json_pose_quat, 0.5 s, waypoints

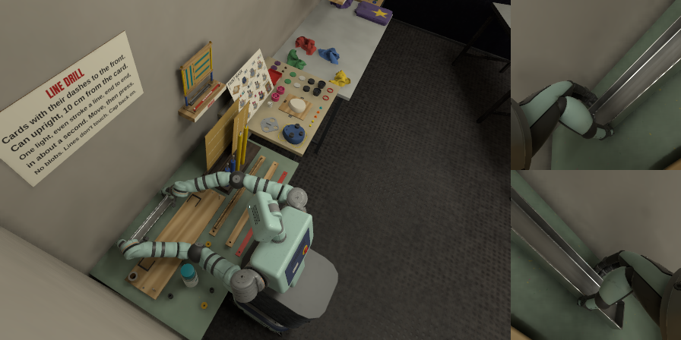R 747 29 19, 0 0 -100, 100 6 0, 45, tips 13 8 104, 18 65 105, 3 66 105. L 729 358 19, 0 0 -100, -100 -5 0, 45, tips 13 -9 105, 17 -66 105, 3 -67 105. Base. Camera 77 473 1481, 21 -50 -84, -85 -52 10
{"right": {"position": [0.747, 0.029, 0.019], "rotation": [0.000, 0.686, 0.728, 0.002], "gripper": 0.045, "thumb": [0.013, 0.008, 0.104], "index": [0.018, 0.065, 0.105], "middle": [0.003, 0.066, 0.105]}, "left": {"position": [0.729, 0.358, 0.019], "rotation": [0.000, -0.726, 0.688, 0.002], "gripper": 0.045, "thumb": [0.013, -0.009, 0.105], "index": [0.017, -0.066, 0.105], "middle": [0.003, -0.067, 0.105]}, "base": [0.000, 0.000, 0.000]}

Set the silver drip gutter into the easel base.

{"right": {"position": [0.747, 0.029, 0.037], "gripper": 0.030, "thumb": [0.014, 0.028, 0.101], "index": [0.017, 0.052, 0.103], "middle": [0.004, 0.057, 0.103]}, "left": {"position": [0.728, 0.359, 0.036], "rotation": [0.001, -0.726, 0.688, -0.001], "gripper": 0.030, "thumb": [0.014, -0.030, 0.102], "index": [0.017, -0.053, 0.103], "middle": [0.004, -0.059, 0.104]}}
